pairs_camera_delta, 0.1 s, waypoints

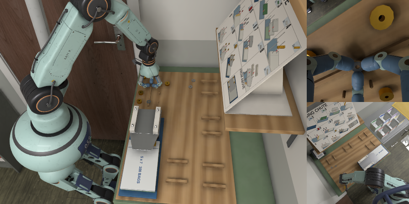R -11 -85 1278, 6 65 76, 91 -35 22, 13, tips 0 -15 133, 12 7 132, -13 8 133. Base. Camera 932, -6 -65 -76

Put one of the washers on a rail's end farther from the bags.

position x=-6 y=+5 z=-21 grip=-13 thumb thumb_x=+0 thumb_y=+3 thumb_z=-2 index index_x=-3 index_y=-2 index_z=-2 middle middle_x=+5 middle_y=-3 middle_z=-2 | base forward=+1 left=+0 turn_left=+0.0
